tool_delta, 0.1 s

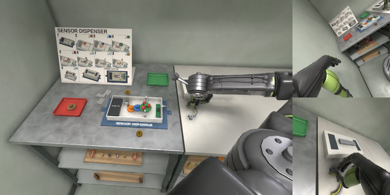R 232 510 462, -2 100 1, 67 0 74, 13, tips 15 33 124, 24 61 125, 7 61 125, -10 40 66, -22 39 59. L -480 266 -124, 0 100 0, 7 0 -100, 96, tips 15 12 123, 21 -106 124, 4 -106 125, -13 -107 122, -28 -104 102. Base. Head -36 45. Camera 1342, 0 71 71, 100 0 0

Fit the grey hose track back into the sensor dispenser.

R502500507500500499501t500500500i500500500m500500500r500500500l501500500 L500500500500500500500 B500500500 E501500
